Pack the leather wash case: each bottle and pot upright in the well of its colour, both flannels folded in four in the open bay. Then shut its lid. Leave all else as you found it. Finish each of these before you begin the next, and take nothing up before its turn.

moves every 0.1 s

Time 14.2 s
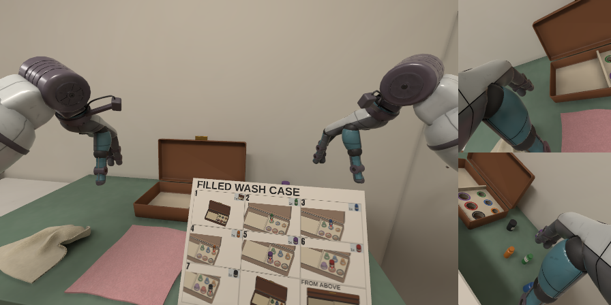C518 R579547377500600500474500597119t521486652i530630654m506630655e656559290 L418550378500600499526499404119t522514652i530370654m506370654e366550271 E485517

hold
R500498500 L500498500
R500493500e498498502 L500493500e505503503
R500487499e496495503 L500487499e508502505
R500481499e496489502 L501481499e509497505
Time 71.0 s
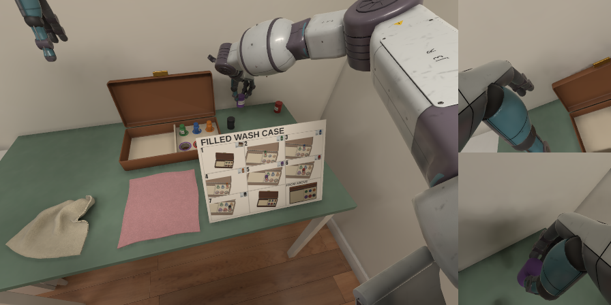C548 R517624455495599511573496568029t521532653i530583655m505581654e577527357 L393543386500600499538500408119t522514652i530370654m506370654e372559278 E477548

R471501449498490500500e521498496
R471500449498489500500e514494497
R469499450498489500500e506491498
R467500452499489499500e500492499
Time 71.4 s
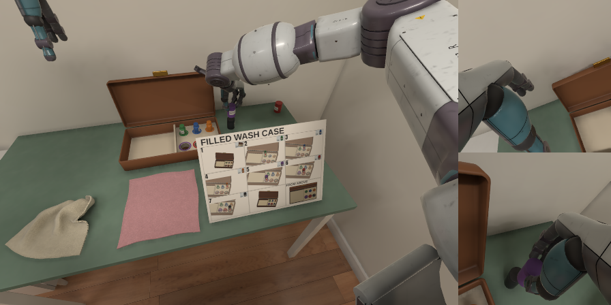C548 R505623435494599509563496578029t521532653i530583655m505581654e583525356 L393543386500600499538500408119t522514652i530370654m506370654e372559278 E477548

R463501454499489499500e493494501
R460502457498489499500e488496502
R456501461498490500500e482497503
R453499465498490500500e475498504
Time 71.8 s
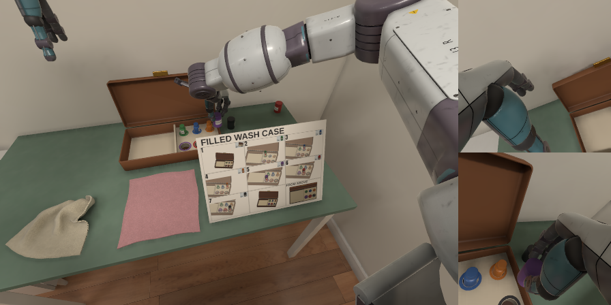C548 R488623418494599508551497586029t521532653i530583655m505581654e579523356 L393543386500600499538500408119t522514652i530370654m506370654e372559278 E477548

R451501468499490499500e471497504
R449501471499489499500e467499504
R447500474499490500500e465500503
R448502476499490500500e465501502
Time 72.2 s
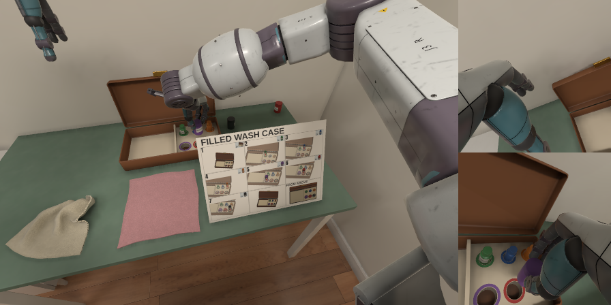C548 R467624407494600506538497593029t521532653i530583655m505581654e566523358 L393543386500600499538500408119t522514652i530370654m506370654e372559278 E477548

R454512479499491500500e465507502
R464522483499493500500e469514502
R479529490500496500500e479519502
R492525497e490515501
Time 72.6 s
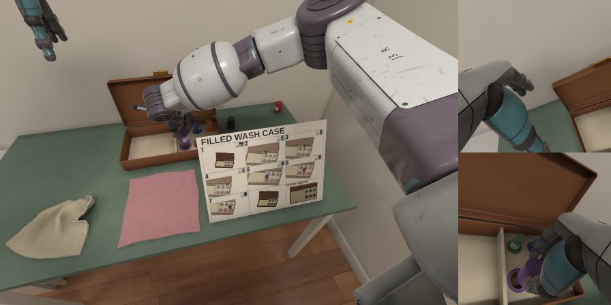C548 R455631401494600504530498595029t521532653i530583655m505581654e554527359 L393543386500600499538500408119t522514652i530370654m506370654e372559278 E477548

R500516500
hold
hold
hold
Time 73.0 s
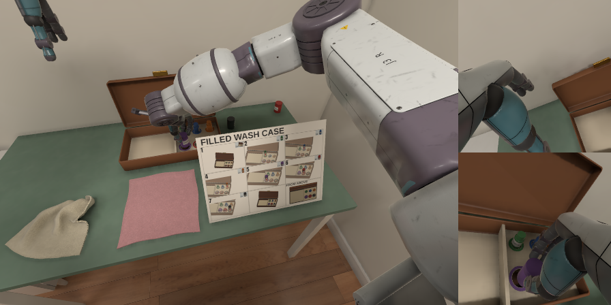C548 R455635401494600505530497596029t521532653i530583655m505581654e553529359 L393542386500600499538500408119t522514652i530370654m506370654e372559278 E477548

hold
R500501501
R499503502
R498504502
